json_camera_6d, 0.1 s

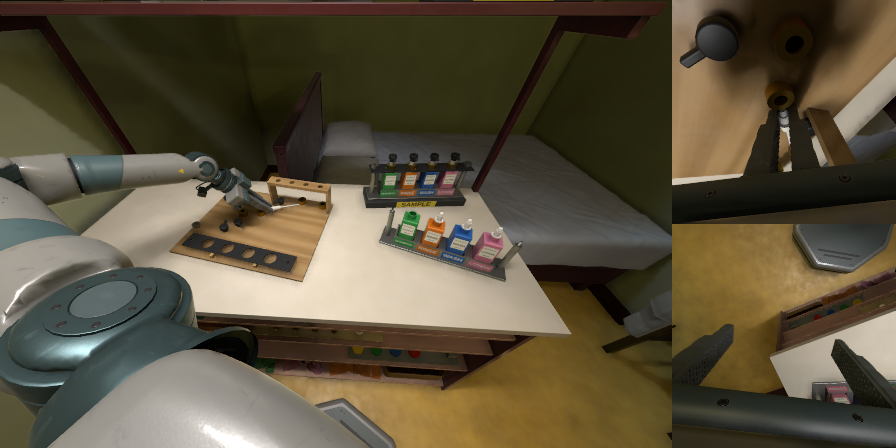R 450 158 263, 0 72 70, -83 -39 40, 128. L -247 -59 813, 46 37 81, -34 -77 54, 12. Base. Head 34 44. Camera 555, 0 -72 -70
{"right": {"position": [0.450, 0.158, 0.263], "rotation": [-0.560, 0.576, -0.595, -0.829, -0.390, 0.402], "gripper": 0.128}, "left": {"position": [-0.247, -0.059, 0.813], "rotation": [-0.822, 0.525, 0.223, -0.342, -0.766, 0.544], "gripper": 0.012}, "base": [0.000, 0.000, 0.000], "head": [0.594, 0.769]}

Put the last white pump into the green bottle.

{"right": {"position": [0.450, 0.158, 0.263], "rotation": [-0.560, 0.576, -0.595, -0.829, -0.390, 0.402], "gripper": 0.128}, "left": {"position": [-0.242, -0.077, 0.792], "rotation": [-0.840, 0.490, 0.231, -0.313, -0.787, 0.532], "gripper": 0.000}, "base": [0.000, 0.000, 0.000], "head": [0.593, 0.769]}
